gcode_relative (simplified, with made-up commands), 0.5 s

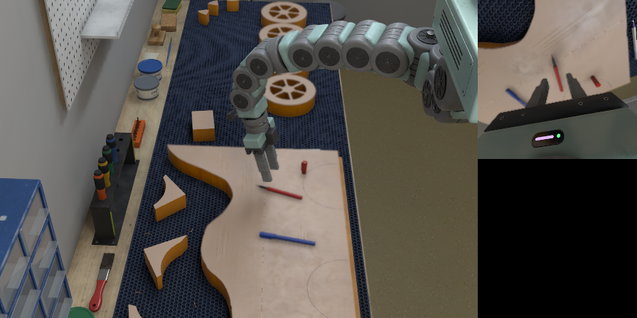R 467 357 122, -10 -27 -96, 94 -34 0, 44. Base. Camera -851 383 1269, 77 4 -64, 5 -100 0

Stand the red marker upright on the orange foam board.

G91 G1 X-7.7 Y-19.9 Z-43.8 A0.5 B-0.4 C0.0 S30.2
